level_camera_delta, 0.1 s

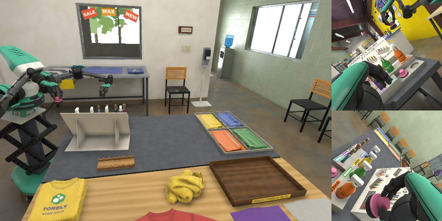R -757 509 1294, 24 96 -16, 96 -21 18, 21, tips 15 30 124, 23 65 125, 7 66 125, -10 43 56, -22 42 51. L -576 647 1727, -6 86 -50, 9 50 86, 36, tips 14 -22 124, 23 -72 125, 7 -73 125, -10 -40 67, -21 -39 60. Base. Camera 806, 2 41 91, 100 -4 0

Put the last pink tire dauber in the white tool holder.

R499506542501497501485t501515496i499493498m500493497r500500500l500500500 Lt500499500i500501500m500501500r500500500l500500500 B500500500
